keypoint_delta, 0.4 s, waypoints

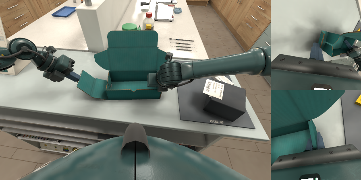R 102 425 397, -2 82 57, 100 1 1, 9. L -230 382 374, 52 83 19, 85 -53 1, 0. Base. Head 0 50. Camera 1350, 0 76 64, 100 0 0

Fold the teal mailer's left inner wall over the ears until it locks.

R499502500505499501496499500 L541465498503498505485508505 B500500500
